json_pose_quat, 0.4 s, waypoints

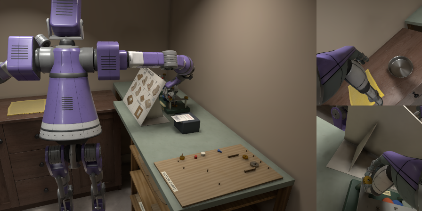R 272 -575 108, -1 0 -100, 4 100 0, 18, tips 13 31 124, 24 65 125, 6 63 124, -10 41 60. L 496 175 245, 0 0 -100, -100 0 0, 96, tips 15 12 123, 21 -106 124, 4 -106 125, -13 -107 122. Base. Camera -1251 -187 725, 90 -18 -39, -18 -98 4
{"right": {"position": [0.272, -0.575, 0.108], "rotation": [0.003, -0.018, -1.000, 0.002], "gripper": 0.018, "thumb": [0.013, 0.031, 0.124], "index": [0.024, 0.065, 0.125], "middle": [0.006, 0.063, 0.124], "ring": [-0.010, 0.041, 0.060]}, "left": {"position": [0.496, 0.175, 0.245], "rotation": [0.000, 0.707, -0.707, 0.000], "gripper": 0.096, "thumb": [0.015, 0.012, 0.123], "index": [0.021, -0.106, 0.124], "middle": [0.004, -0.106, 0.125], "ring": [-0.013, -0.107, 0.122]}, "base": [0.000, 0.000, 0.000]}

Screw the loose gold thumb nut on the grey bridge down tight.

{"right": {"position": [0.270, -0.575, 0.108], "rotation": [-0.001, -0.433, -0.902, 0.002], "gripper": 0.003, "thumb": [0.017, 0.046, 0.119], "index": [0.022, 0.057, 0.122], "middle": [0.006, 0.058, 0.123], "ring": [-0.010, 0.042, 0.057]}}
